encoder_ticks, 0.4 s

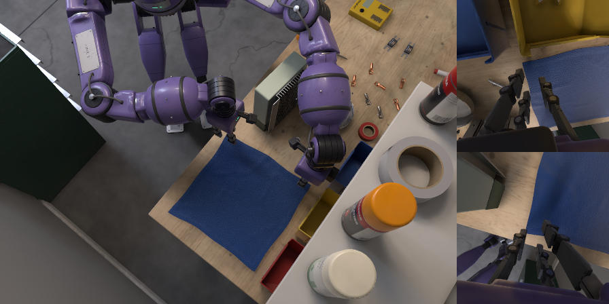R joints 111 23 -62 88 -100 100 34, 528 179 978, 4 4 -100, 79 -62 1, 26. L joints 132 70 -124 58 -51 73 -127, 713 384 991, 1 -7 -100, 76 -65 5, 26. Torso joints 407. Camera 992 150 2139, -32 2 -95, 13 99 -3
3307,2311,1348,3048,907,3182,2437,26,3554,2839,636,2710,1471,2882,603,26,407

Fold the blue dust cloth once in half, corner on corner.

3337,2294,1322,2980,949,3189,2455,26,3537,2823,663,2711,1415,2895,617,26,408
